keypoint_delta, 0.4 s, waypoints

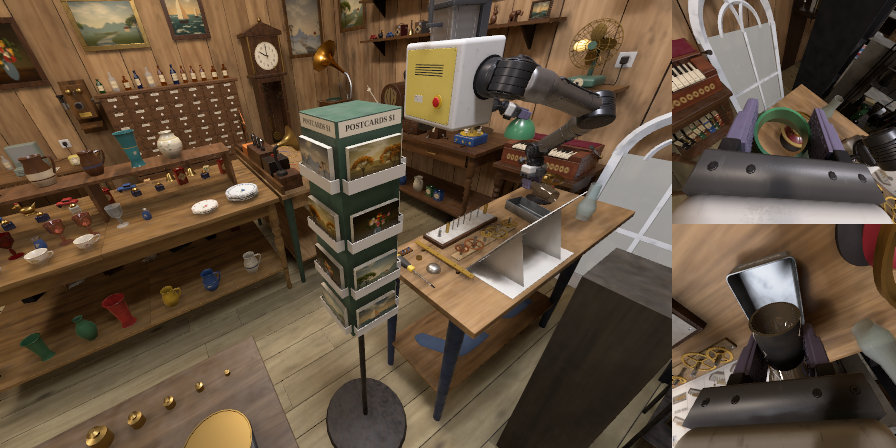R 901 640 1259, 7 100 -7, 98 -5 20, 42. L 946 364 1514, 90 31 -32, -33 0 -94, 58. Base. Camera 787, -4 53 85, 100 8 0

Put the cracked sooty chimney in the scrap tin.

R486551511509489456490495458 L500499500503501509497501492 B500500500
